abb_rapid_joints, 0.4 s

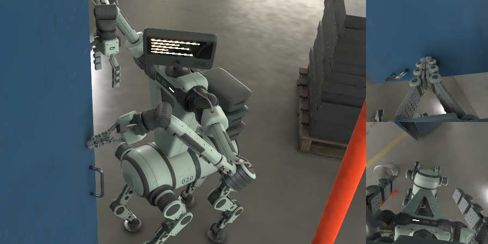R joints 148 9 -102 76 146 -102 67, 404 49 1103, 0 0 -100, 0 -100 0, 116. L joints 77 73 -35 108 -79 73 -115, 570 282 1052, 67 -52 -53, 13 -63 77, 0. Torso joints 207. Camera 1048 1328 2015, -49 -63 -61, -82 56 8
T_ROB_R: MoveAbsJ [148.0,8.9,-102.2,76.2,145.9,-102.4,67.2], vmax, fine, tool0;
T_ROB_R: g_MoveTo 116.0;
T_ROB_L: MoveAbsJ [76.9,72.9,-35.3,107.8,-78.6,73.5,-115.1], vmax, fine, tool0;
T_ROB_L: g_MoveTo 0.0;
Set_torso [206.9];

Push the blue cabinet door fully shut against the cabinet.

T_ROB_R: MoveAbsJ [148.0,8.9,-102.2,76.1,146.0,-102.5,67.2], vmax, fine, tool0;
T_ROB_L: MoveAbsJ [79.5,64.0,-38.0,104.0,-83.8,74.3,-114.3], vmax, fine, tool0;
